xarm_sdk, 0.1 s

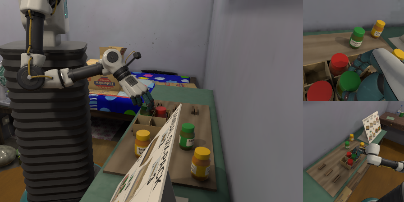R 403 -368 104, 34 15 -93, 45 -89 3, 37, tips 16 20 124, 24 72 125, 6 71 125, -10 42 56, -22 41 51. Base. Camera 263 -1209 450, 18 92 -36, 98 -17 4
arm.set_servo_cartesian([402.9, -368.0, 104.0, 178.3, -21.9, 27.6])
arm.set_gripper_position(324)
arm.move_thumb(15.5, 19.9, 124.5)
arm.move_index(23.9, 72.1, 125.3)
arm.move_middle(6.1, 70.9, 125.4)
arm.move_ring(-10.1, 42.4, 55.9)
arm.move_little(-21.8, 41.2, 50.8)
base.move(0.0, 0.0, 0.0)

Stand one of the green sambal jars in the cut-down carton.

arm.set_servo_cartesian([402.8, -368.0, 95.7, 178.2, -22.1, 27.6])
arm.set_gripper_position(192)
arm.move_thumb(17.2, 41.2, 119.6)
arm.move_index(22.7, 61.4, 123.1)
arm.move_middle(5.9, 60.2, 122.1)
arm.move_ring(-10.6, 41.9, 56.5)
arm.move_little(-21.4, 41.2, 50.7)
base.move(0.0, -0.2, 0.0)
